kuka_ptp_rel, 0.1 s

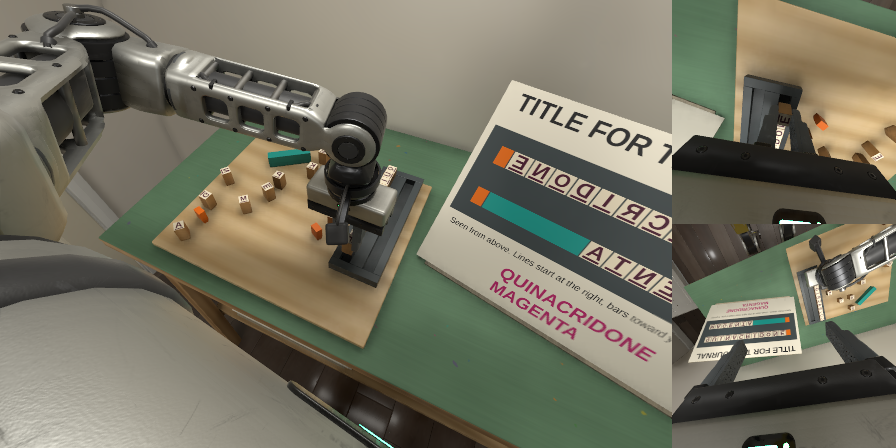R joints 142 0 -112 64 -35 98 -123, 402 28 463, 0 0 -100, 0 100 0, 110. L joints 74 49 -94 120 74 -82 78, 354 169 73, 0 0 -100, -10 100 0, 17. Torso joints 431. Base. Head 32 53. Camera 103 39 495, 51 31 -80, 52 -85 0

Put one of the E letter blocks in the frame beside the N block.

R: PTP_REL {A1 -0.04, A2 -0.02, A3 -0.01, A4 -0.07, A5 -0.01, A6 0.02, A7 -0.03}
L: PTP_REL {A1 -0.14, A2 -0.15, A3 -0.05, A4 -0.27, A5 -0.12, A6 0.12, A7 -0.09}
L: GRIP(10.0)
